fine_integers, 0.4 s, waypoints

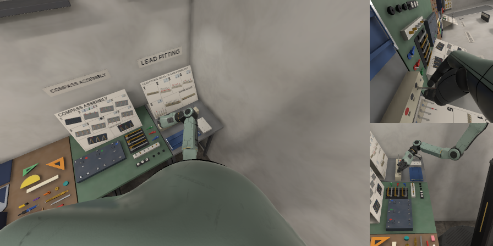R 592 306 879, 44 52 -73, -67 73 12, 0, tips 19 42 149, 21 71 150, 8 52 90, -13 49 79. Base. Head 14 56. Camera 98 17 1689, 54 14 -83, 25 -97 0
59173,30599,87870,-8299,23006,4838,18,1931,4216,14873,2128,7067,15050,810,5221,8969,-1331,4865,7929,0,0,0,2501,9801

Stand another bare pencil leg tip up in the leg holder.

59510,30881,88151,-9611,27388,2591,21,2057,4263,14874,2120,7071,15048,809,5223,8981,-1329,4865,7940,-23,0,0,2470,9799
